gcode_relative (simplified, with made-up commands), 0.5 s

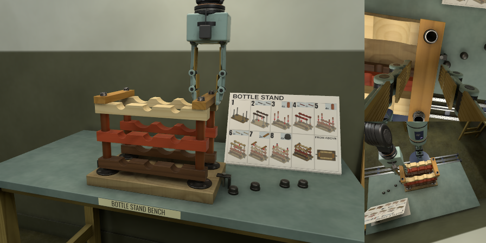R 760 -270 293, 0 0 -100, 1 -100 0, 55. Base. Camera -90 -447 412, 93 28 -23, 29 -96 0

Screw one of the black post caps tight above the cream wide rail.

G91 G1 X-0.1 Y-2.9 Z22.5 A0.0 B0.0 C0.0 S55.3
